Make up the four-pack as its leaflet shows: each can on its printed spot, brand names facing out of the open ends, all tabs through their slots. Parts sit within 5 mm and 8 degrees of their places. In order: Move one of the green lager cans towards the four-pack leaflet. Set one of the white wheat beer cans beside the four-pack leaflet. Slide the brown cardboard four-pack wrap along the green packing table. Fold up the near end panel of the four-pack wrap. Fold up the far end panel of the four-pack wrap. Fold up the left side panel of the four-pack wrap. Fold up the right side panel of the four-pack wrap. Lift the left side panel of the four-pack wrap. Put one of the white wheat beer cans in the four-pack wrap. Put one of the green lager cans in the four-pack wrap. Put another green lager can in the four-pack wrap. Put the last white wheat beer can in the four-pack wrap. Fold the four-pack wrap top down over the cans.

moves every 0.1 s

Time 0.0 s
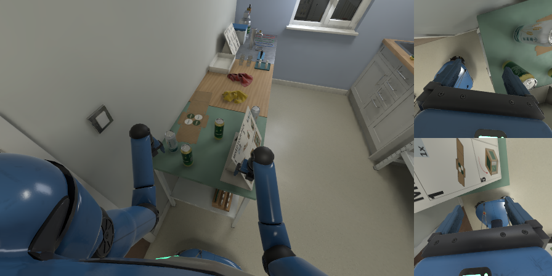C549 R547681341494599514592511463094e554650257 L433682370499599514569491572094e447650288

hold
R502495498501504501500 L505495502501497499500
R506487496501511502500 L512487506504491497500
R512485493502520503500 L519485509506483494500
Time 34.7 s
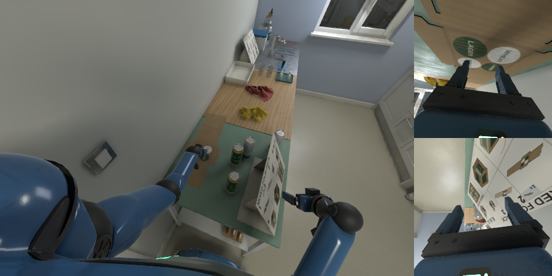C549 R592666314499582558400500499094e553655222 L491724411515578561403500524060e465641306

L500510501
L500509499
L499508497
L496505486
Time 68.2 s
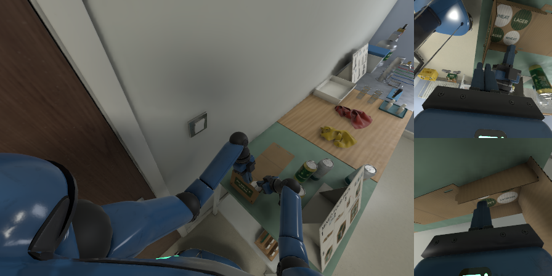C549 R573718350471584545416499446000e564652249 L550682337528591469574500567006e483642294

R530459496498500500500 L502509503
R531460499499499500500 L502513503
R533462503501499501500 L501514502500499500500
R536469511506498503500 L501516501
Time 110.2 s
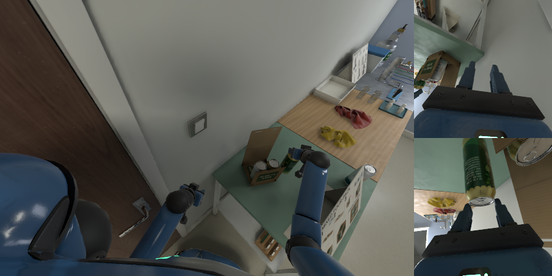C549 R616673375515571569402500522051e573646263 L491685327525582551410500543035e435649230

R497492520500480499500
R495493520500481499500
R493494519500481500500
R489495517500483500500
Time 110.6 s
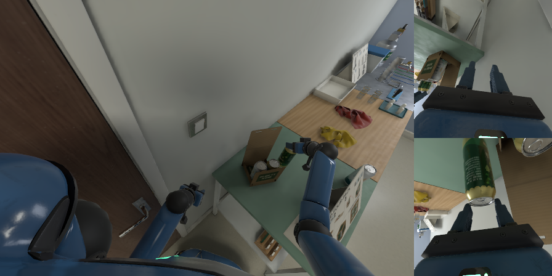C549 R614671385494571570400500491051e580639273 L491685327525582551410500543035e435649229

R484498512500488500500
R484500507500493500500
hold
hold
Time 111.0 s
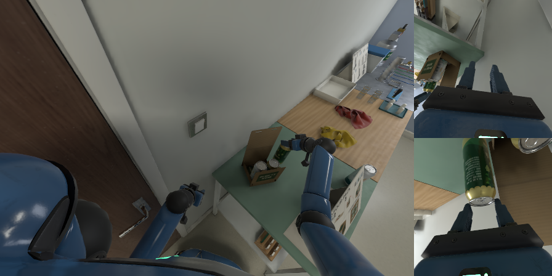C550 R609672389485571569402500479051e581636277 L491685327525582551410500543035e435649229

hold
hold
hold
hold
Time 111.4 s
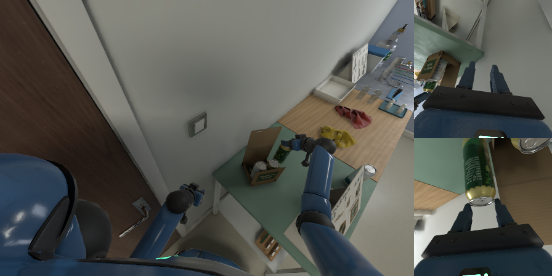C549 R609672388485571569402500479051e581636277 L491685327525582551410500543035e434649230

R491497497
R482497495501501500500
R475497493
R470497492
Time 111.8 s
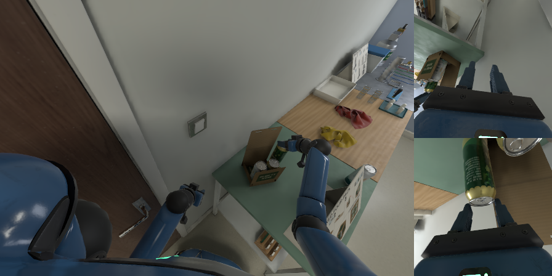C549 R602671387486571569402500480051e577639274 L491685327525582551410500543035e434649229

R468498493
R468499493
R467498493
R467498493
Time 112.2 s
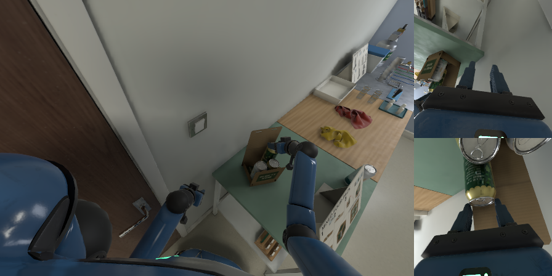C549 R590671384486571569402500480051e570644269 L491685327525582551410500543035e435649230

R468498493
R470499493
R474499493
R479499495
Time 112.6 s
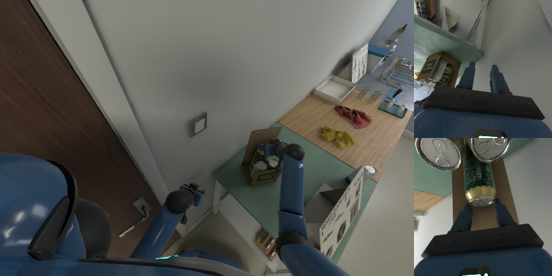C549 R576672381486571569402500480051e565647264 L491685327525582551410500543035e435649230

R486501496
R490502498
R493506498
R496510498
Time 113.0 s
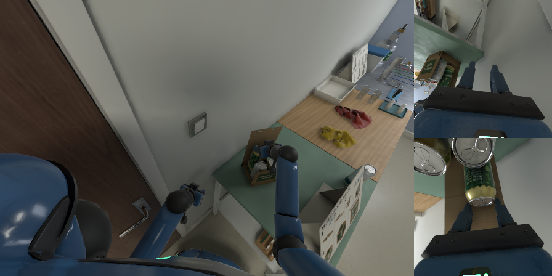C549 R570674380486571569402500480051e563648262 L491685327525582551410500543035e435649229

R498514499
R499516500
R499516500
R499515500
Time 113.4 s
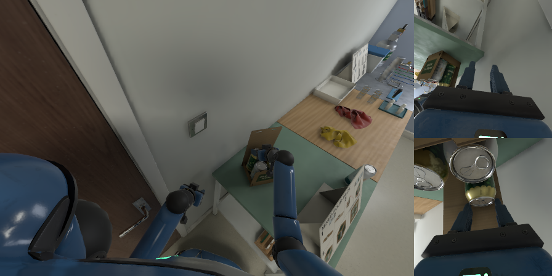C549 R569681381486571569402500480051e562648262 L491685327525582551410500543035e435649230

R500511499
R500507499
R500503499
hold
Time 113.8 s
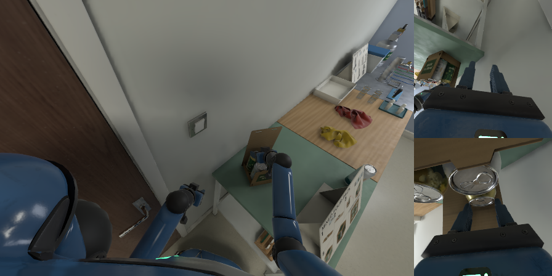C549 R569686381486571569402500480051e562648261 L491685327525582551410500543035e435649229

hold
R500499499500500500510
R500499499500500500508
hold
hold
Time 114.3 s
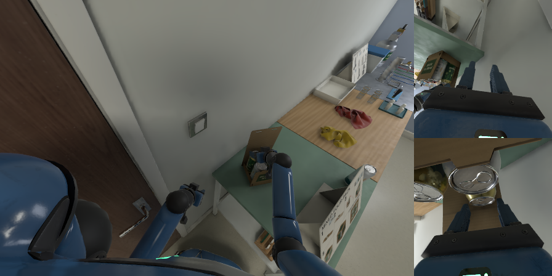C549 R569685381486570570402500480059e562649261 L491685327525582551410500543035e435649230

R500498499
R500492499
R500486498
R501482494
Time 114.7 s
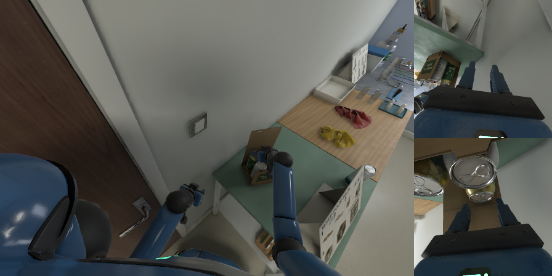C549 R569682380486570570402500480059e562649261 L491685327525582551410500543035e435649230

R502481492
R501483493
R501488495
hold
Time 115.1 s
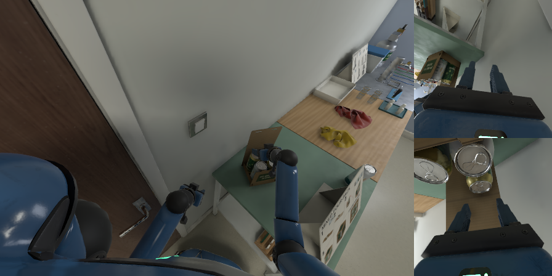C549 R570675378486570570402500480059e562649260 L491685327525582551410500543035e435649230

R500499500
hold
hold
hold
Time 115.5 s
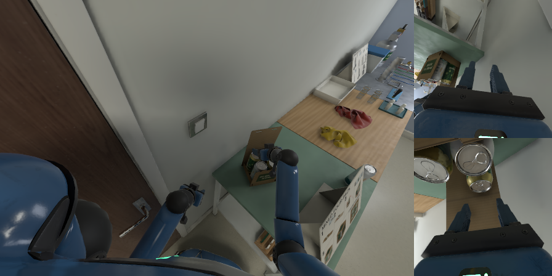C549 R570675377486571569402500480059e562649260 L491685327525582551410500543035e435649230

R502490493498502500519 L500487498500498500500
R506482484497505500500 L501476496500494500500
R512485470495510500500 L502477494501490500500
R516491459493514501500 L502483492501489500500
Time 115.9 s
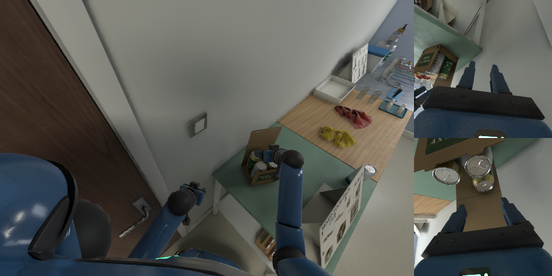C549 R573669370492574567401499488078e562651256 L492678325520582554406500535035e433649232

R518493453493517501500 L501490494500492500500
R518494452493517500500 L501497498500497500500
R518495454494517500500
R518496457495517499500 L500500500
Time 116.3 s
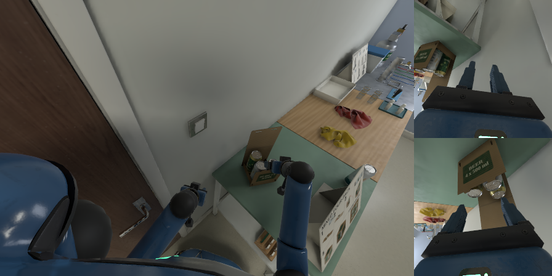C549 R580666349507580560401498514078e560654244 L492675324517582555404500529035e431650234

R514497465496513499500
R510498475497509500500
R505499487499505500500
R502500496
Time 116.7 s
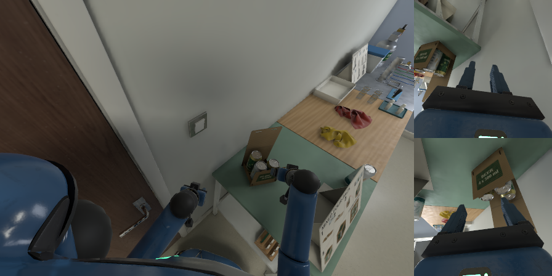C549 R585665338516582555404500529078e558655237 L492675324517582555404500529035e431650234

hold
hold
hold
hold
B500497503
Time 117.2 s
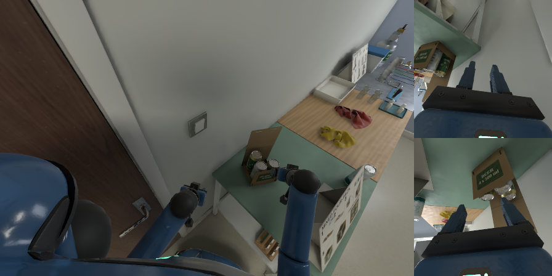C549 R585665338516582555404500529078e558655237 L492675324517582555404500529035e431650234

B501487512
B503474524
B504463534
B505456540
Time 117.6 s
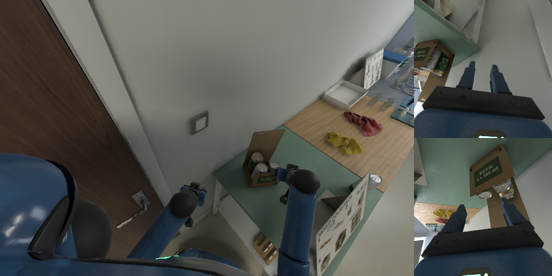C549 R586665338517582555404500529078e558655236 L493675324517582555404501529035e430650236

B506452544
B506452544
B505457540
B504467533
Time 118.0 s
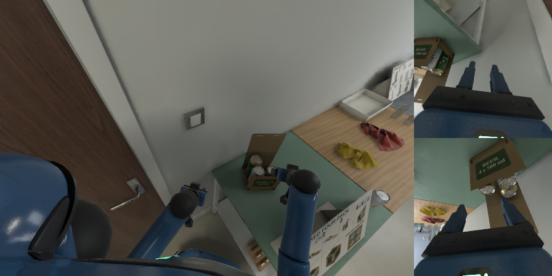C549 R585665338516582555404499529078e557655238 L491675324516582555404500529035e429650235

B502478523
B501490510
hold
hold
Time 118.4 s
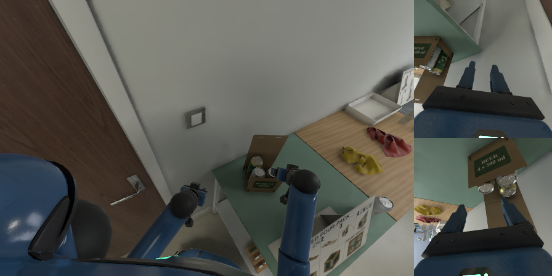C549 R585665338516582555404500529078e558655237 L492675324517582555404500529035e431650234

hold
hold
hold
R516499500
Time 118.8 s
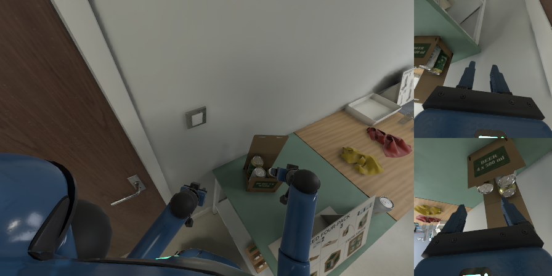C549 R586665338516582555404500529078e558655237 L492675324517582555404500529035e431650234

R529497500500500499500
R540499502500500498500
R547504505500500498500
R551505506500500498500
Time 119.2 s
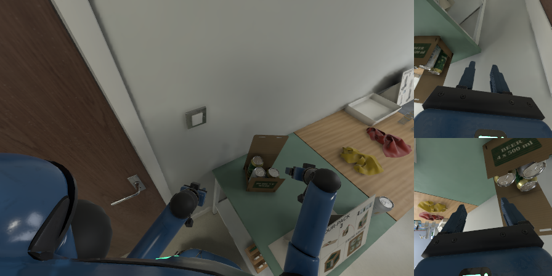C549 R605666339518582555404502528078e563654242 L492675324517582555404500529035e431650234

R553504504
R553503502499501499500
R553501500
R552498497499501499500
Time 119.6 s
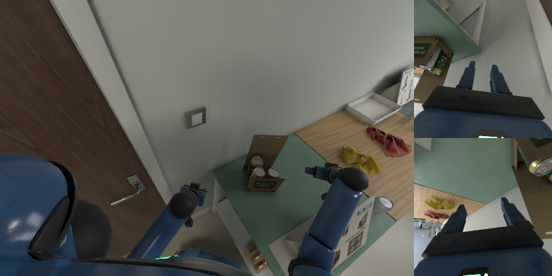C549 R629667340519582554404503529078e571651249 L492675324517582555404500529035e431650234

R551496495499502499500
R551495493498502500500
R551494492498502501500
R550493490499502501500
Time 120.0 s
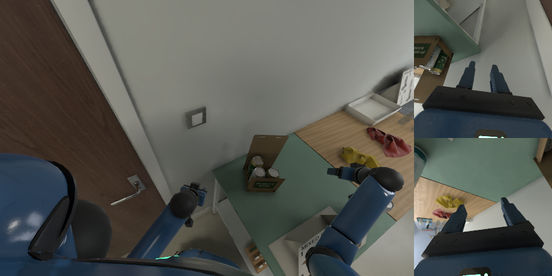C549 R652665337520583552405503531078e584646255 L492675324517582555404500529035e431650234

R550494487499502501500
R550495484499502501500
R549495482499503501500
R548498481500503501500
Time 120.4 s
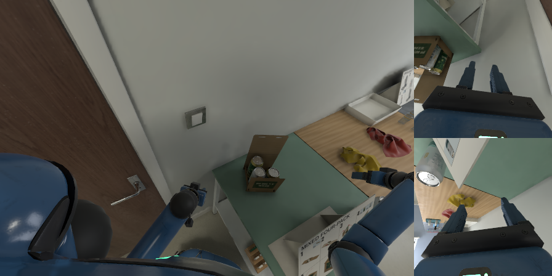C549 R674663330520584550406501534078e598639257 L492675324517582555404500529035e431650234

R547502479500504500500
R545507476501504500500
R544512475502503500500
R540517476503503499500
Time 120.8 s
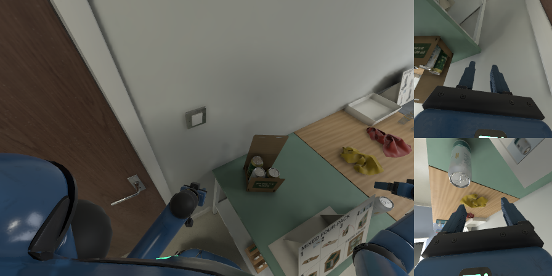C549 R694667319521583551408500539078e610632255 L492675324517582555404500529035e431650234

R535520479503503499500
R527520486502503499500
R518517494
R508510498
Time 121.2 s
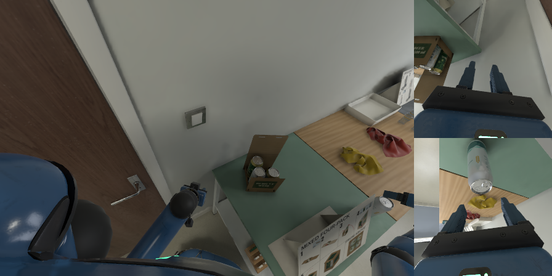C549 R704675314523582552409499542078e616627253 L492675324517582555404500529035e431650234

R502503500
hold
hold
hold
hold
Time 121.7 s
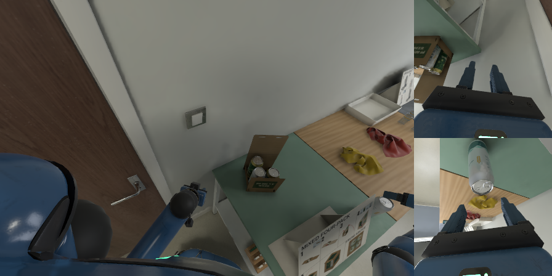C549 R705676314524582552409500542078e617627252 L492675324517582555404500529035e431650234

hold
hold
hold
R499499501
hold
